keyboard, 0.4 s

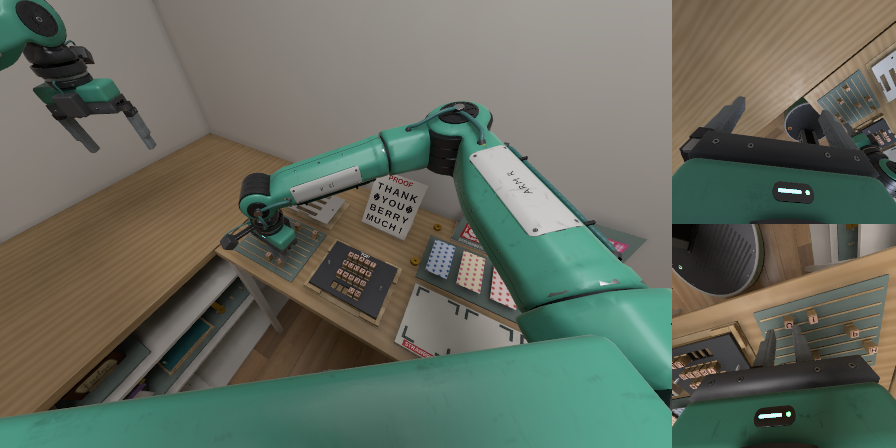R -147 508 324, 1 100 -1, -81 1 58, 25. L -477 264 458, 0 100 0, 99 0 12, 110. Camera 562, 0 76 65, 100 0 0

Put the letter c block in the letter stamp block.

R> a6 f25 w3 e4
